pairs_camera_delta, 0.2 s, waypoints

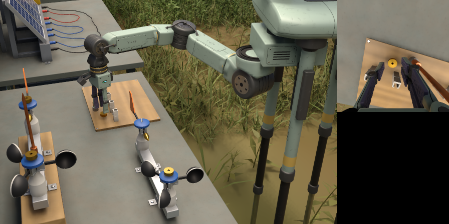R -252 -23 1642, 1 86 51, -56 -42 71, 42. Base. Camera 859, -1 -86 -51

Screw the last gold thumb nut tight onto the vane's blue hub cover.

position x=+1 y=+8 z=+6 rotation rx=+0.0 ry=-0.1 rz=+0.0 | base forward=+0 left=+0 turn_left=+0.0
